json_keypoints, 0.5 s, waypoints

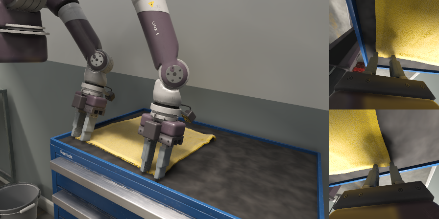R 186 -575 17, -20 -1 -98, 9 -100 -1, 31. L 160 -300 18, -31 -2 -95, 9 -100 -1, 34. Camera -176 -911 307, 72 63 -28, 67 -74 8
{"right": {"points": [210.8, -574.3, 134.9, 184.0, -550.0, 17.7, 188.8, -601.0, 17.2]}, "left": {"points": [197.4, -297.1, 132.4, 162.4, -326.7, 18.2, 157.5, -272.9, 18.6]}}

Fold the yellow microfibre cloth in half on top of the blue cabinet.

{"right": {"points": [210.1, -567.9, 131.8, 183.7, -551.1, 14.5, 187.2, -588.1, 14.3]}, "left": {"points": [197.5, -303.2, 129.4, 161.8, -324.6, 15.3, 158.4, -287.5, 15.5]}}
